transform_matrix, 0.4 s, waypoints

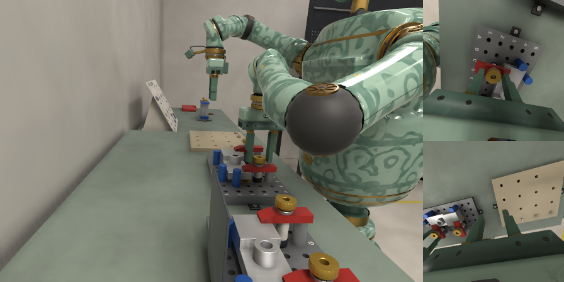R 422 -200 188, 0 0 -100, 0 -100 0, 40. L 327 94 70, 0 0 -100, 100 7 0, 40. Base. Camera 514 703 269, -10 -96 -25, -99 9 6
right matrix: 1.000 -0.003 0.000 0.422 -0.003 -1.000 -0.004 -0.200 0.000 0.004 -1.000 0.188; gripper: 0.040
left matrix: -0.069 0.998 -0.001 0.327 0.998 0.069 0.002 0.094 0.002 -0.001 -1.000 0.070; gripper: 0.040
base: 0.000 0.000 0.000

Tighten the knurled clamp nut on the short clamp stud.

left matrix: -0.827 0.562 -0.004 0.326 0.562 0.827 0.002 0.095 0.004 0.000 -1.000 0.070
